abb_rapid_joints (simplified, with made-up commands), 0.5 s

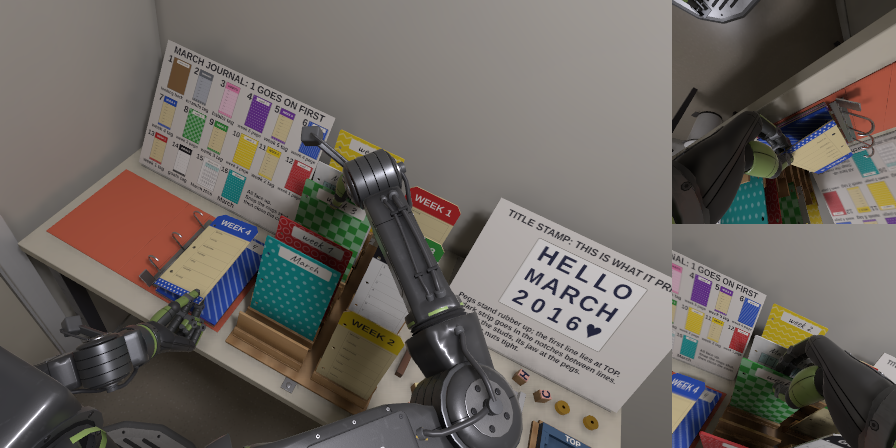R joints 82 47 -76 96 63 -65 60, 588 -176 247, 3 26 -97, 100 -5 2, 15, tips 15 32 124, 24 62 125, 6 62 125, -10 40 66, -21 39 60. L joints -11 1 -50 114 138 65 55, 376 -9 48, 100 0 -3, 3 18 98, 0, tips 15 -41 124, 23 -52 125, 6 -52 125, -10 -43 56, -22 -41 51. Torso joints 461. Base. Camera 62 -296 824, 62 13 -77, 42 -89 19
T_ROB_R: MoveAbsJ [82.3,46.8,-75.6,96.5,62.7,-65.5,59.9], v10, fine, tool0;
T_ROB_R: g_MoveTo 15.4;
T_ROB_R: Set_thumb [14.8,31.7,124.1];
T_ROB_R: Set_index [23.6,61.8,125.1];
T_ROB_R: Set_middle [6.4,62.4,125.2];
T_ROB_R: Set_ring [-9.9,40.2,65.8];
T_ROB_R: Set_little [-21.1,38.8,59.6];
T_ROB_L: MoveAbsJ [-11.3,0.9,-49.9,114.4,138.4,65.2,55.3], v10, fine, tool0;
T_ROB_L: g_MoveTo 0.0;
T_ROB_L: Set_thumb [14.9,-41.3,123.6];
T_ROB_L: Set_index [22.8,-51.9,125.4];
T_ROB_L: Set_middle [5.5,-52.0,124.6];
T_ROB_L: Set_ring [-9.9,-42.8,56.2];
T_ROB_L: Set_little [-21.7,-41.5,51.0];
Set_torso [460.6];
Set_base [0.0,0.0,0.0];

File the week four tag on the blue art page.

T_ROB_R: MoveAbsJ [82.3,46.8,-75.6,96.4,62.8,-65.5,59.8], v10, fine, tool0;
T_ROB_R: Set_thumb [14.9,31.3,123.7];
T_ROB_R: Set_index [23.5,62.6,125.1];
T_ROB_R: Set_middle [5.8,62.7,125.1];
T_ROB_R: Set_ring [-10.0,39.7,66.4];
T_ROB_R: Set_little [-20.9,38.7,59.7];
T_ROB_L: MoveAbsJ [-12.4,2.9,-47.8,115.8,143.3,59.7,59.0], v20, fine, tool0;
T_ROB_L: g_MoveTo 0.5;
T_ROB_L: Set_thumb [20.1,-74.8,105.4];
T_ROB_L: Set_index [18.8,-32.7,115.9];
T_ROB_L: Set_middle [4.7,-36.0,114.6];
T_ROB_L: Set_ring [-10.1,-42.3,55.8];
T_ROB_L: Set_little [-21.3,-41.5,50.9];
Set_base [0.1,0.0,0.0];
